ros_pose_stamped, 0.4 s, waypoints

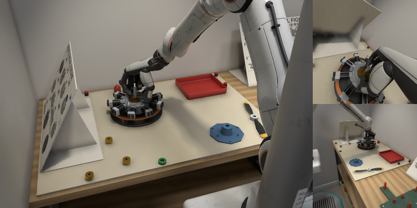R 701 180 70, -5 17 -98, 80 59 7, 18, tips 24 38 154, 25 94 156, 9 61 100, -14 58 86, -31 57 78. Base. Camera -248 370 628, 82 -24 -52, -29 -96 -2
pose: {position: {x: 0.7012, y: 0.1798, z: 0.0703}, orientation: {x: -0.445, y: -0.891, z: -0.067, w: 0.061}}
gripper: {position: 0.0181}
thumb: {thumb_x: 0.0243, thumb_y: 0.0378, thumb_z: 0.1539}
index: {index_x: 0.0246, index_y: 0.0937, index_z: 0.1560}
middle: {middle_x: 0.0088, middle_y: 0.0608, middle_z: 0.0998}
ring: {ring_x: -0.0145, ring_y: 0.0582, ring_z: 0.0860}
little: {little_x: -0.0310, little_y: 0.0575, little_z: 0.0783}
base: {forward: 0.0000, left: 0.0000, turn_left: 0.000}

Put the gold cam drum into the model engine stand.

pose: {position: {x: 0.7008, y: 0.1803, z: 0.1030}, orientation: {x: -0.445, y: -0.891, z: -0.068, w: 0.060}}
gripper: {position: 0.0213}
thumb: {thumb_x: 0.0239, thumb_y: 0.0361, thumb_z: 0.1558}
index: {index_x: 0.0246, index_y: 0.0931, index_z: 0.1564}
middle: {middle_x: 0.0089, middle_y: 0.0620, middle_z: 0.1044}
ring: {ring_x: -0.0137, ring_y: 0.0557, ring_z: 0.0919}
little: {little_x: -0.0307, little_y: 0.0566, little_z: 0.0826}
